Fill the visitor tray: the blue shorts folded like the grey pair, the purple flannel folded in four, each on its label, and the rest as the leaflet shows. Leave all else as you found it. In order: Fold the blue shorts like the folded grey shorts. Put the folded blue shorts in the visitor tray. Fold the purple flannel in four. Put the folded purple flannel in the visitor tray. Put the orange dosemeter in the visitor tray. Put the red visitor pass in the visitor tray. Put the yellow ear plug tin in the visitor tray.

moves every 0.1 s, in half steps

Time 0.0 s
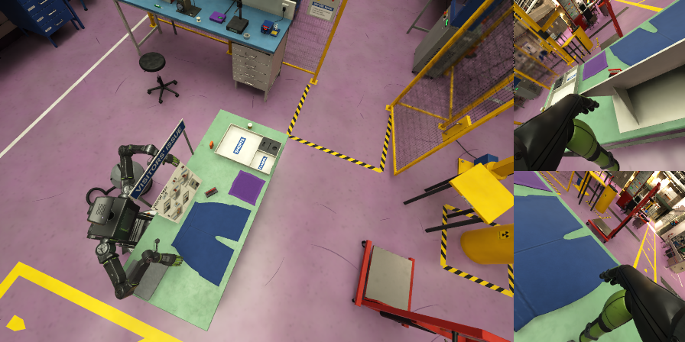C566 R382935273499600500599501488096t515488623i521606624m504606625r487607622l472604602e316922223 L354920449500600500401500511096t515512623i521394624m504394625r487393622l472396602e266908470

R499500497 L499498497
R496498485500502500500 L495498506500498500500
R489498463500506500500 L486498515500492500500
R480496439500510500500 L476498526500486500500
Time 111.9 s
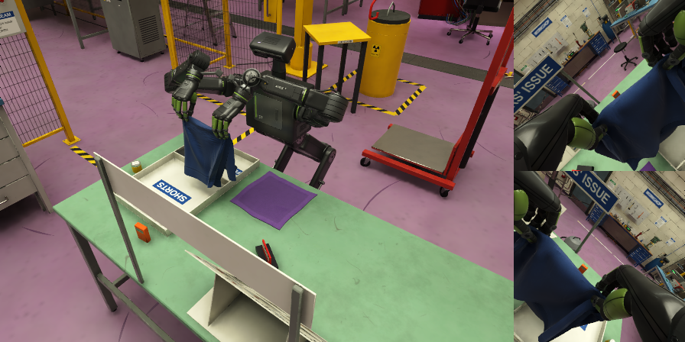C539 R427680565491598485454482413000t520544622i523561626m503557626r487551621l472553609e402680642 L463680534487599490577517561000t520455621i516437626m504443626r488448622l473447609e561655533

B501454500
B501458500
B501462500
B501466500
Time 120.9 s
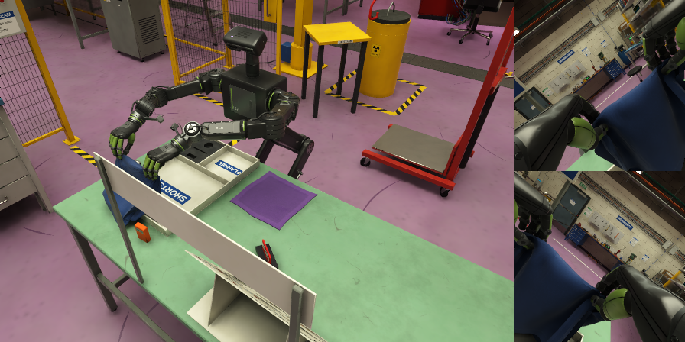C539 R363713545477587456459450423000t520545622i522560627m504557626r487550622l472552609e375707658 L399713515461587470568550554000t521454621i518437627m505443626r488449622l473448609e512681545

hold
R504498503 L502498502
R507506507498500500500 L507506507
R512514512 L512514514498500502500e509506495
R519522519 L519522519e513506494
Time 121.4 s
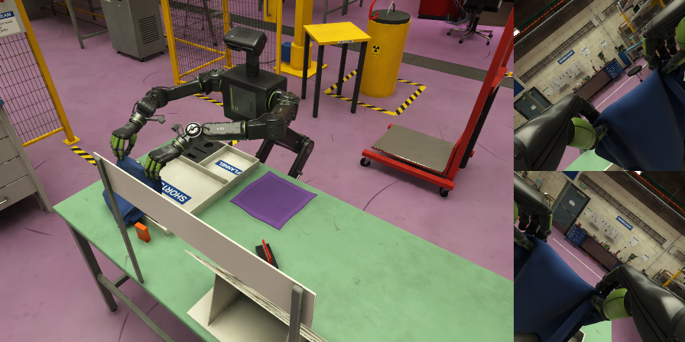C539 R364714546477587456459450424000t520545622i522560627m504557626r487550622l472552609e375708659 L400715516461587469568550553000t521454621i518437627m505443626r488449622l473448609e513682545

R525526524 L523524524
R526524528498498502500 L526524528
R526518530 L527518533500500502500
R527516533 L529516535
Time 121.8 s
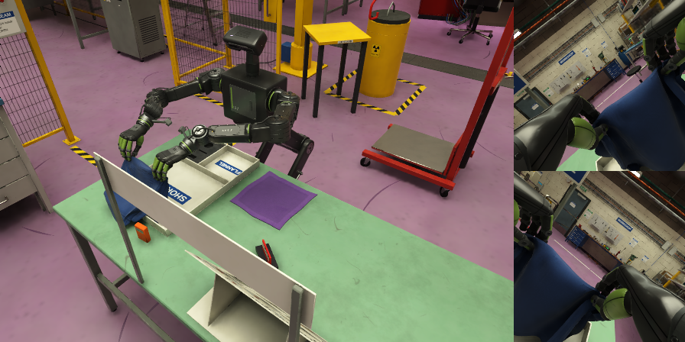C539 R369720552476586454460449424000t520545622i522560627m504557626r487550622l472552609e374713665 L405720521460586468568551553000t521454621i518437627m505443626r488449622l473448609e518684543

R529514533 L529516533
R527516535 L527516533500500502500
R527516533498500502500 L527516533
R527518533 L527518533e517508497
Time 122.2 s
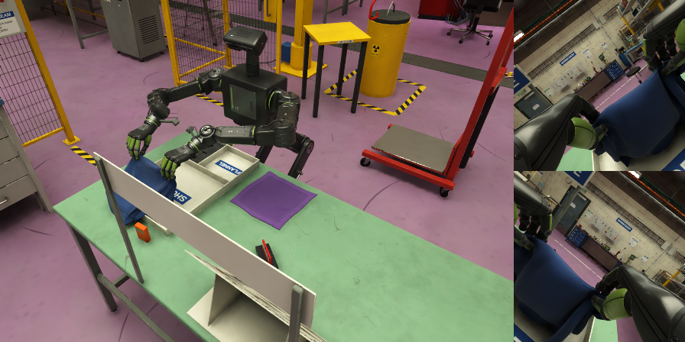C539 R375724559476585454460448424000t520545622i522560627m504557626r487550622l472552609e373716670 L410724528459585468567552553000t521454621i518437627m505443626r488449622l473448609e522687542

R527518533 L528518531498500500500e512506498
R525520532 L528518531e510512498
R526520530498500500500 L527520533e510514498
R526520530 L528520531500500502500e512512498
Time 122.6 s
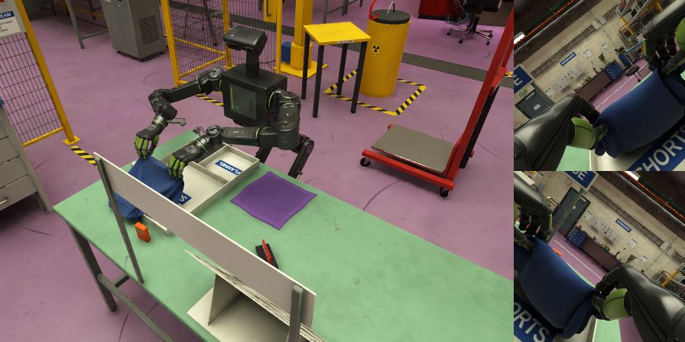C539 R380728565476585453461447425000t520545622i522560627m504557626r487550622l472552609e372720675 L416728535459585467567553552000t521454621i518437627m505443626r488449622l473448609e526689541

R526520530 L526522530
R528522531 L526522530
R526524530 L526522530
R524524528 L526524530
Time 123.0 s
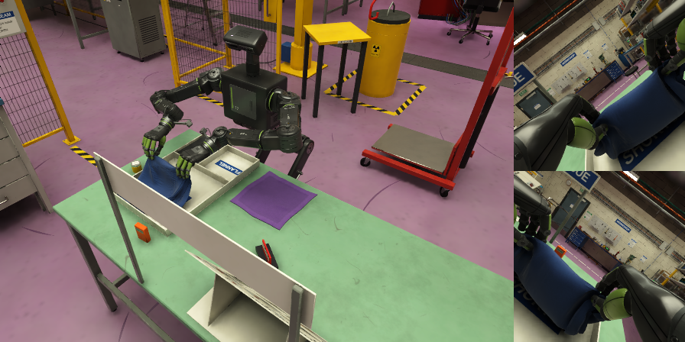C539 R385734572476585453460447425000t520545622i522560627m504557626r487550622l472552609e373723680 L421734541458585467567553552000t521454621i518437627m505443626r488449622l473448609e528693541

R524524528502500500500 L524524528502500498500
R524526528504500499500e502506512 L522526526
R522528526e502506514 L522526526502498498500
R522528526502500498500 L524528528
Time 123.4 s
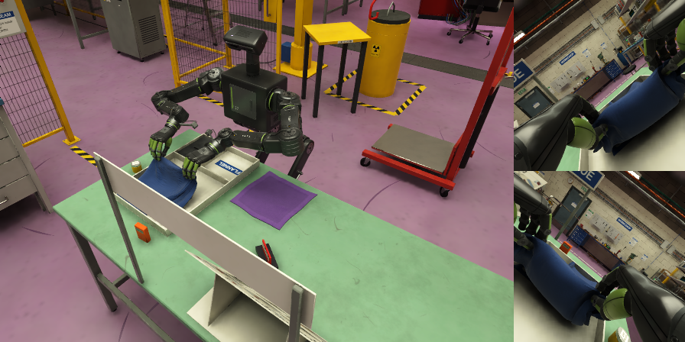C539 R390740577476586454460448424000t520545622i522560627m504557626r487550622l472552609e373725684 L426740547459585468567552553000t521454621i518437627m505443626r488449622l473448609e530696541

R524528528 L524528528503500496500e498510502
R524526528504500499500 L522526526e500508500
R522526526505500497500 L522524528503500496500
R521522523505500497500 L522524526503500494500
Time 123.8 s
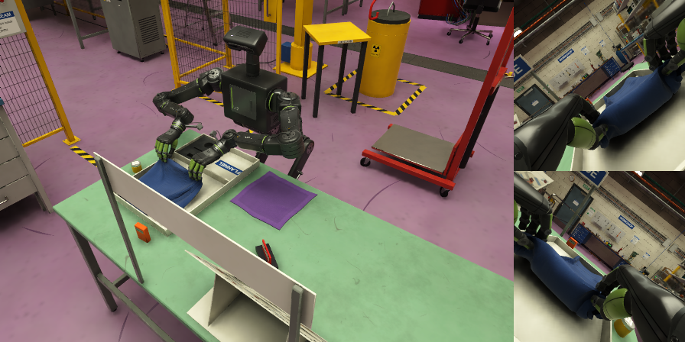C539 R395746583478587456459451423000t520545622i522560627m504557626r487550622l472552609e374728687 L431746552461587469568550554000t521454621i518437627m505443626r488449622l473448609e530699540

R519522521507500497500 L519522521503500494500
R515516519 L515516519503500496500
R512512514504500499500 L512512514503500496500
R507506509 L507504509502500498500
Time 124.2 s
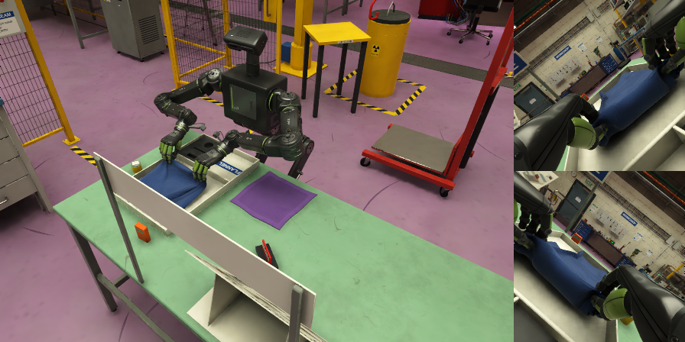C539 R398750587479589459459454421000t520545622i522560627m504557626r487550622l472552609e375730688 L434750556464589471570546555000t521454621i518437627m505443626r488449622l473448609e530701541

Rt500529484
hold
R502498500
L502498500
Rl500499500
Rr500499500
